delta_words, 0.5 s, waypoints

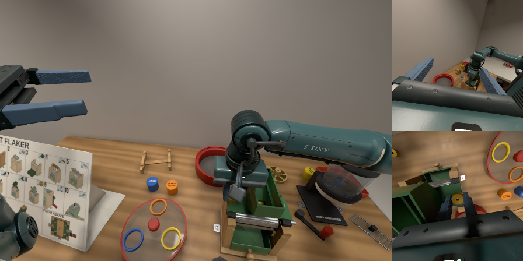R 96 362 231, 0 100 0, -99 0 11, 26. L -190 79 239, 90 7 44, 43 12 -90, 110. Base. Camera 1432, 0 56 83, 100 0 0

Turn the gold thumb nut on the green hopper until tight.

R right 1 cw 61 close 13 L right 0
